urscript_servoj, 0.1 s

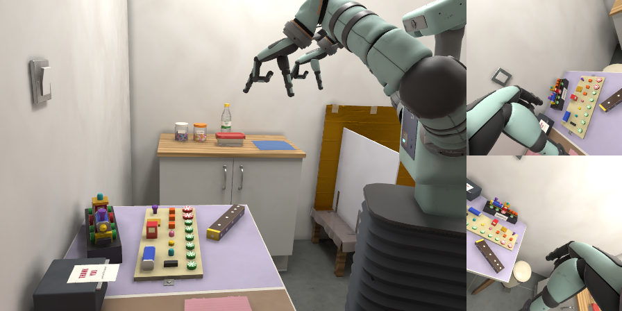R joints 136 54 -84 113 -114 100 -123, 395 -26 439, 1 0 -100, 100 0 1, 61, tips 13 -11 103, 13 89 104, 5 37 62. L joints 92 90 -46 110 126 -109 80, 451 307 445, 1 0 -100, -100 0 -1, 60, tips 13 11 103, 13 -88 104, 5 -36 63. Torso joints 261. Base. Camera 327 1091 517, 23 -93 -27, -97 -25 5
servoj([2.3761, 0.9491, -1.4737, 1.9745, -1.9897, 1.7486, -2.1416]) # right
rq_move(62) # right
set_thumb([0.013, -0.011, 0.103]) # right
set_index([0.013, 0.089, 0.104]) # right
set_middle([0.005, 0.037, 0.062]) # right
servoj([1.6019, 1.5655, -0.8041, 1.9232, 2.1910, -1.9095, 1.3972]) # left
rq_move(64) # left
set_thumb([0.013, 0.011, 0.103]) # left
set_index([0.013, -0.088, 0.104]) # left
set_middle([0.005, -0.036, 0.063]) # left
set_torso([0.261])
set_base([0.000, 0.000, 0.0000])

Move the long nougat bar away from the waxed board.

servoj([2.3766, 0.9510, -1.4732, 1.9735, -1.9885, 1.7490, -2.1439]) # right
rq_move(64) # right
set_thumb([0.013, -0.010, 0.103]) # right
servoj([1.6057, 1.5633, -0.8051, 1.9215, 2.1930, -1.9138, 1.3995]) # left
set_thumb([0.013, 0.010, 0.103]) # left
set_index([0.013, -0.089, 0.104]) # left
set_base([0.046, -0.014, -0.0030])
